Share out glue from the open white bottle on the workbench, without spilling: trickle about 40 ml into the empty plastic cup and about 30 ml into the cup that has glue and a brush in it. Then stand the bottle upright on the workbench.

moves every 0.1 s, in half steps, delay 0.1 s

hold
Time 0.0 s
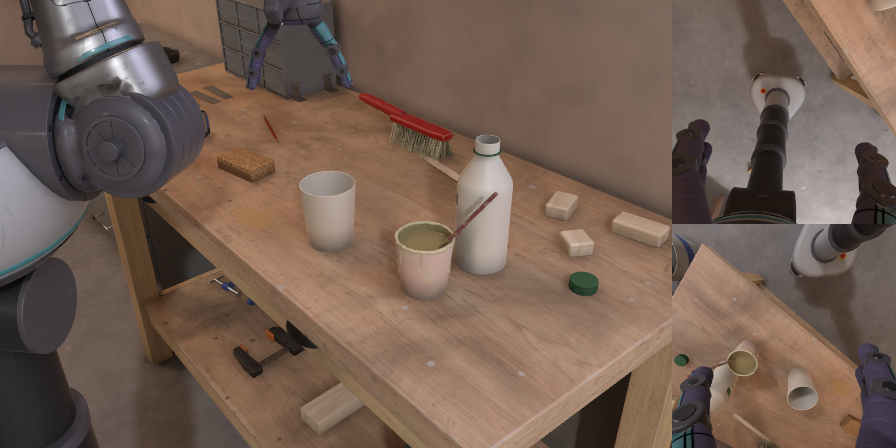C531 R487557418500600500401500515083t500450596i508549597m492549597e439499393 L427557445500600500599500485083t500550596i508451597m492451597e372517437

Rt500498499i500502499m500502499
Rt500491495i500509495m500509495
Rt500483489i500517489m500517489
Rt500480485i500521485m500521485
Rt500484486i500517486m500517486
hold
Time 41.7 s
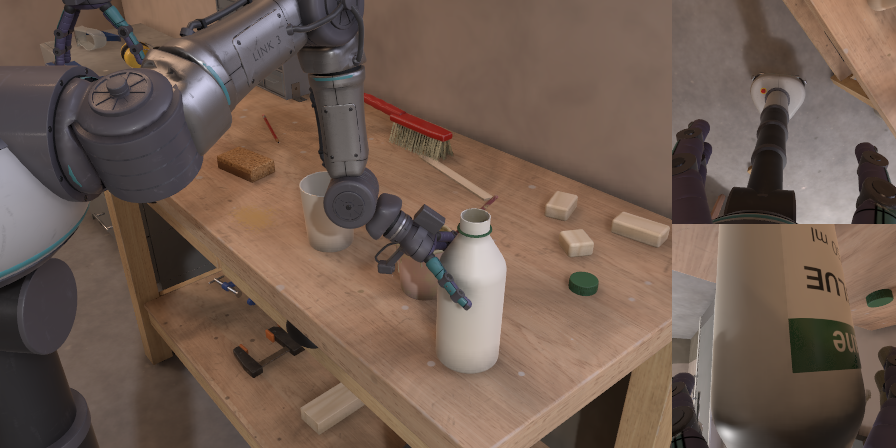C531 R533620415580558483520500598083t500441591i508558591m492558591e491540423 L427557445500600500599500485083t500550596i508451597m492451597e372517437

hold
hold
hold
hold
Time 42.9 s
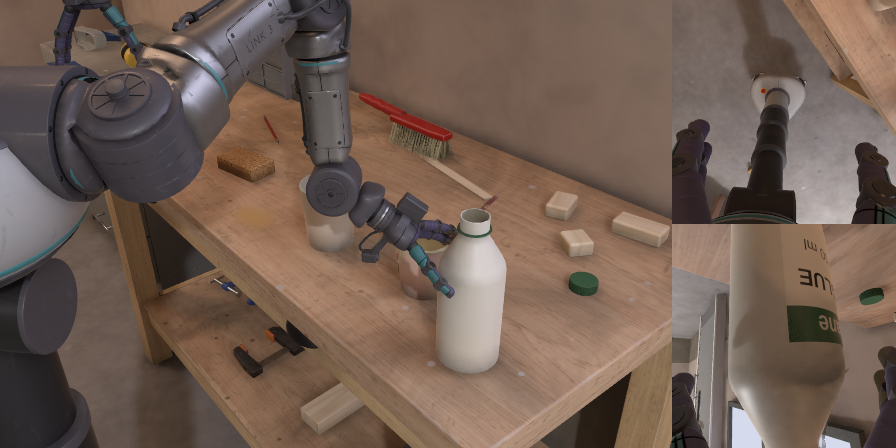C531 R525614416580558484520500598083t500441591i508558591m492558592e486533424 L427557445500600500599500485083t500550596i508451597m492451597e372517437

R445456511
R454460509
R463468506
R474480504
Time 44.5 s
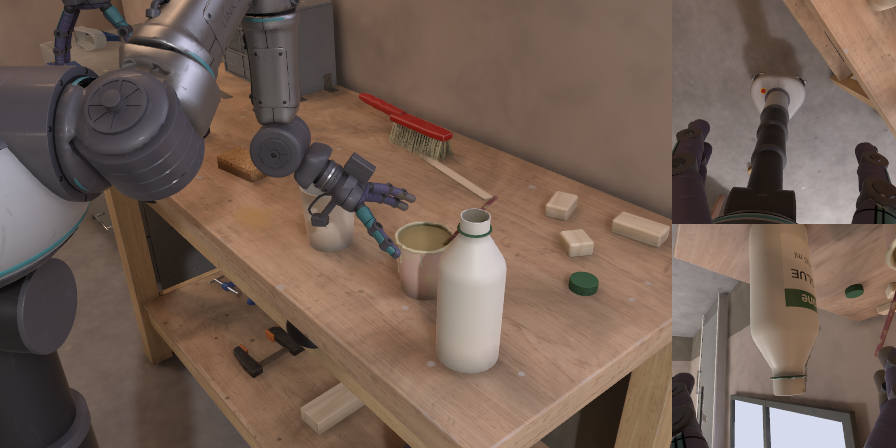C531 R514604419580558483520500598083t500441591i508558591m492558592e477524424 L427557445500600500599500485083t500550596i508451597m492451597e372517437

hold
hold
hold
hold
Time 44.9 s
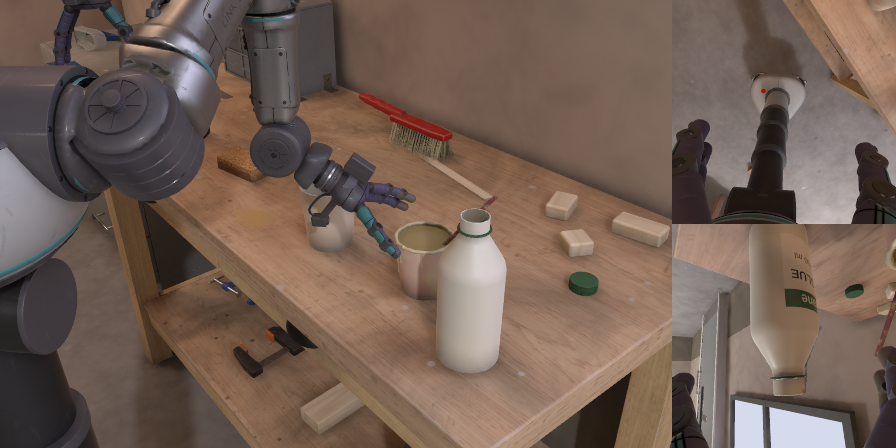C531 R514604419580558483520500598083t500441591i508558591m492558592e477524424 L427557445500600500599500485083t500550596i508451597m492451597e372517437

hold
hold
hold
hold
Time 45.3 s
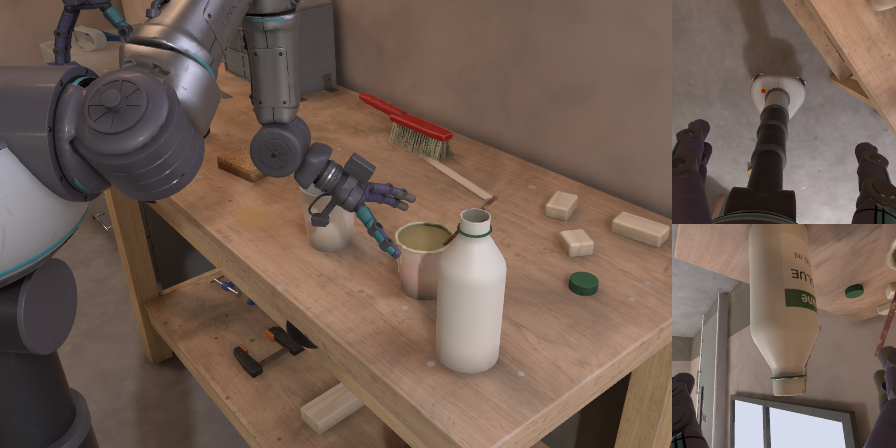C531 R514604419580558483520500598083t500441591i508558591m492558592e477524424 L427557445500600500599500485083t500550596i508451597m492451597e372517437

hold
hold
hold
hold
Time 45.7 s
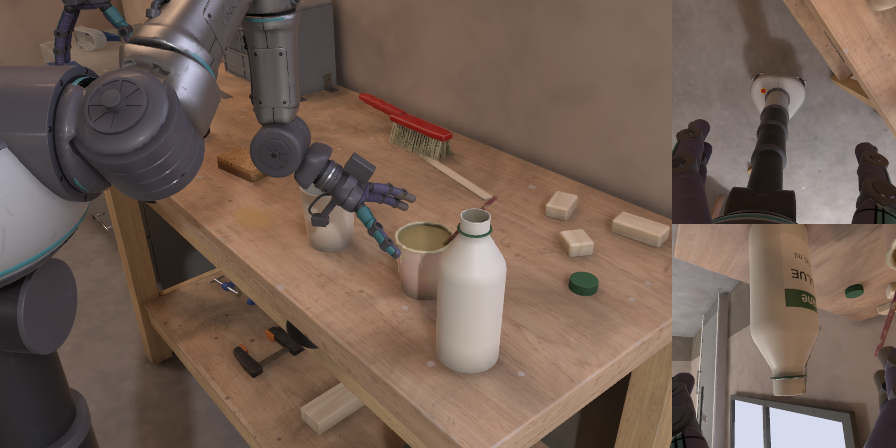C531 R514604419580558483520500598083t500441591i508558591m492558592e477524424 L427557445500600500599500485083t500550596i508451597m492451597e372517437

done
